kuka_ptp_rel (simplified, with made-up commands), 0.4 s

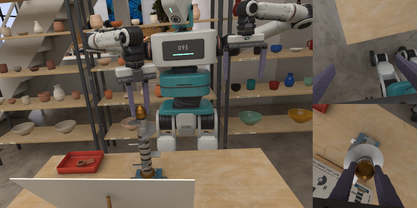R joints 107 27 -98 77 105 -93 24, 533 -152 302, 0 0 -100, -42 91 0, 39. L joints 138 64 -108 130 -58 97 -115, 299 249 358, 0 0 -100, 0 -100 0, 128. Torso joints 395. Base. Camera 1204 22 587, -92 -16 -35, -14 99 -8

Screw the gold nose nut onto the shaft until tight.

R: PTP_REL {A1 1.79, A2 -0.36, A3 -2.92, A4 -0.18, A5 2.16, A6 1.60, A7 49.93}
R: GRIP(29.6)
L: PTP_REL {A1 0.06, A2 -0.01, A3 0.04, A4 -0.02, A5 0.07, A6 0.05, A7 0.01}
